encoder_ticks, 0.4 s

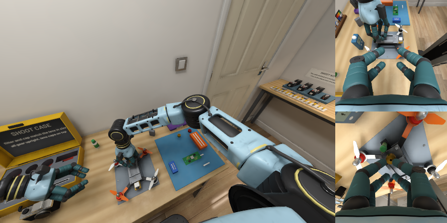R joints 84 8 -106 78 95 -70 -167, 441 35 890, -11 8 -99, -56 -83 0, 11, tips 18 -17 133, 19 10 131, -19 10 131, -19 -11 131. L joints 56 81 -74 113 132 -56 8, 393 193 990, -1 -79 -62, -100 2 0, 26, tips 19 21 131, 19 -21 131, -19 -21 131, -19 21 131. Torso joints 751. Base. Camera 129 -34 1458, 67 -32 -67, -42 -91 0
3006,2140,839,2937,3132,1251,143,11,18,-17,133,19,10,131,-19,10,131,-19,-11,131,2690,2968,1201,3336,3544,1408,2142,26,19,21,131,19,-21,131,-19,-21,131,-19,21,131,751,0,0,2048

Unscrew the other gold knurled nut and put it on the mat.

3010,2144,841,2944,3138,1250,133,7,19,-11,131,19,11,131,-19,10,131,-19,-11,131,2691,2971,1202,3340,3545,1408,2145,25,19,21,131,19,-21,131,-19,-21,131,-19,21,131,750,0,0,2048
